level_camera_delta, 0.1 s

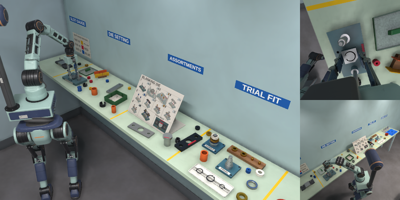R -661 1041 2051, -1 100 0, 66 0 75, 52. Base. Camera 1089, 0 53 85, 100 0 0

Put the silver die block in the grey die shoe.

R499502500500500500512
